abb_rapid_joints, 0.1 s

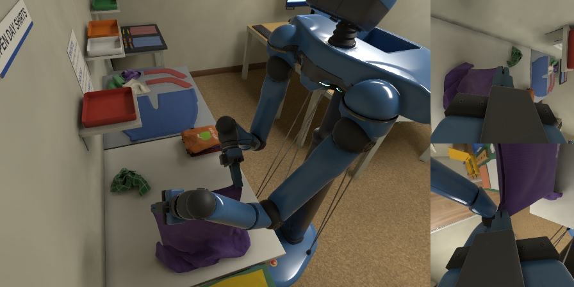R joints -26 7 134 47 -98 52, 375 107 307, 7 84 -54, 4 -54 -84, 3. L joints 5 33 103 37 -100 14, 665 134 330, 50 -55 -67, -16 -82 55, 3. Torso joints 678. Base. Camera 649 606 1023, -25 -69 -68, -95 32 3
T_ROB_R: MoveAbsJ [-25.9,6.7,134.0,47.0,-98.4,51.6], vmax, fine, tool0;
T_ROB_R: g_MoveTo 2.7;
T_ROB_L: MoveAbsJ [4.9,32.8,103.3,36.9,-99.9,14.0], vmax, fine, tool0;
T_ROB_L: g_MoveTo 2.7;
Set_torso [677.8];
Set_base [0.0,0.0,0.0];

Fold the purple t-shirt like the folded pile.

T_ROB_R: MoveAbsJ [-22.3,3.3,133.6,48.5,-99.3,46.9], vmax, fine, tool0;
T_ROB_R: g_MoveTo 0.0;
T_ROB_L: MoveAbsJ [0.3,30.7,102.7,30.5,-97.5,14.0], vmax, fine, tool0;
T_ROB_L: g_MoveTo 0.0;
Set_base [-0.1,-0.1,0.0];
